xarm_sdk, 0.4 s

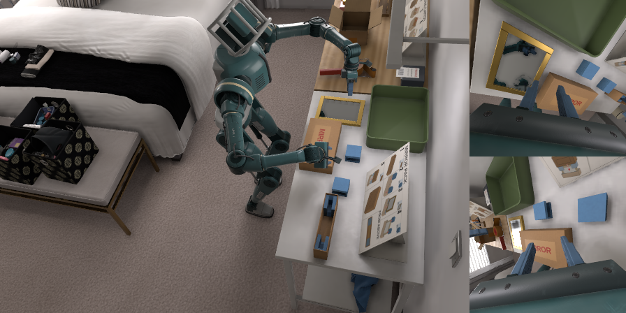R 486 -316 980, 24 59 -77, 9 -80 -59, 51. L 529 89 984, 2 -27 -96, 20 -94 27, 36. Base. Camera 635 -1440 2491, -29 55 -78, 95 27 -17
right.set_servo_cartesian([485.9, -316.1, 980.4, -142.3, -14.1, -4.5])
right.set_gripper_position(392)
left.set_servo_cartesian([528.6, 88.8, 984.3, 164.2, 2.1, 11.5])
left.set_gripper_position(279)
base.move(0.0, 0.0, 0.0)

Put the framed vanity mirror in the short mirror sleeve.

right.set_servo_cartesian([482.2, -207.3, 998.4, -138.8, -9.1, -4.3])
right.set_gripper_position(346)
left.set_servo_cartesian([551.0, 52.4, 882.3, 178.6, -0.4, -1.6])
base.move(0.0, -0.2, 0.0)
